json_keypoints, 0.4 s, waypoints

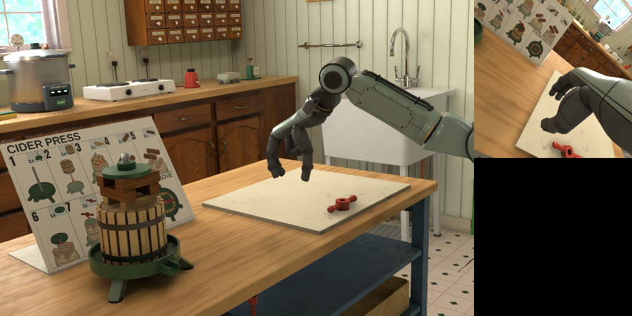R 414 -337 142, 0 0 -100, 46 -89 0, 59, tips 19 17 149, 31 95 150, 8 95 149, -13 48 79. Base. Camera 967 839 482, -33 -92 -23, -94 35 -5
{"arm": {"points": [414.0, -337.9, 261.6, 395.5, -302.4, 141.8, 431.9, -372.5, 141.5], "thumb": [19.2, 17.0, 148.9], "index": [30.7, 95.2, 150.0], "middle": [8.0, 94.9, 149.5], "ring": [-13.3, 48.5, 79.3]}, "base": [0.0, 0.0, 0.000]}

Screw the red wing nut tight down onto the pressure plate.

{"arm": {"points": [273.8, -368.8, 202.5, 254.8, -333.5, 82.7, 291.0, -403.7, 82.3], "thumb": [19.3, 17.0, 149.0], "index": [30.6, 95.4, 150.0], "middle": [8.0, 94.9, 149.4], "ring": [-13.3, 48.5, 79.4]}}
